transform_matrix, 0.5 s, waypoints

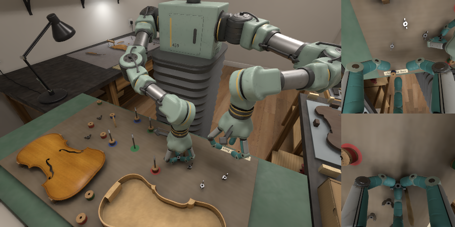R 471 166 835, 0 0 -100, -91 41 0, 13, tips 0 -15 132, 13 7 133, -12 7 133. L 443 330 959, 0 0 -100, 35 -94 0, 37, tips 0 27 133, 23 -13 133, -23 -13 132. Base. Camera 848 338 1392, -69 -38 -62, -48 88 0
right matrix: -0.413 -0.911 -0.002 0.471 -0.911 0.413 -0.002 0.166 0.002 0.002 -1.000 0.835; gripper: 0.013; thumb: 0.000 -0.015 0.132; index: 0.013 0.007 0.133; middle: -0.012 0.007 0.133
left matrix: 0.935 0.354 0.002 0.443 0.354 -0.935 -0.002 0.330 0.001 0.003 -1.000 0.959; gripper: 0.037; thumb: 0.000 0.027 0.133; index: 0.023 -0.013 0.133; middle: -0.023 -0.013 0.132
base: 0.000 0.000 0.000

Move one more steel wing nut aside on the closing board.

right matrix: -0.427 -0.904 -0.001 0.475 -0.904 0.427 -0.001 0.160 0.001 0.000 -1.000 0.881; gripper: 0.000; thumb: 0.000 -0.013 0.131; index: 0.007 0.004 0.129; middle: -0.006 0.004 0.130
left matrix: 0.891 0.455 0.000 0.431 0.455 -0.891 -0.004 0.294 -0.002 0.003 -1.000 0.959; gripper: 0.040; thumb: 0.000 0.028 0.133; index: 0.024 -0.014 0.133; middle: -0.025 -0.014 0.132
